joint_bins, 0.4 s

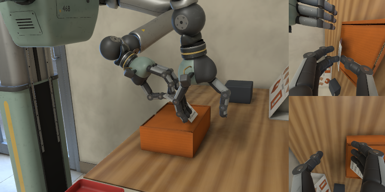R joints 109 24 -126 103 -51 4 -11, 553 -102 898, 14 11 -98, -99 4 -14, 75, tips 0 -47 145, 23 46 147, 0 46 147, -23 46 146. L joints 75 17 -124 131 22 -105 100, 434 0 916, 82 -4 -57, -56 3 -82, 0, tips 0 15 139, 23 -16 146, 0 0 138, -23 -16 146. Torso joints 737. Base. Camera 662 -759 1135, -37 89 -28, 93 37 -5

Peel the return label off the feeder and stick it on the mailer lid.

121 79 135 107 110 130 159 154 128 128 128 128 128 128 128 128 128 128 128 128 126 116 110 120 116 127 159 0 128 128 128 128 128 128 128 128 128 128 128 128 127 128 128 128
